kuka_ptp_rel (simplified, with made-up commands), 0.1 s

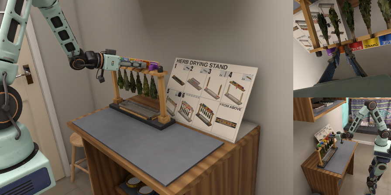R joints -23 27 10 123 54 -57 151, 632 157 283, 94 -19 -28, 19 98 -1, 20. Torso joints 447. Base. Camera -26 -653 529, 60 72 -36, 74 -67 -10

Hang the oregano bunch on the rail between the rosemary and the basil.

PTP_REL {A1 0.03, A2 0.03, A3 -0.02, A4 -0.06, A5 0.01, A6 0.03, A7 -0.02}
GRIP(31.1)
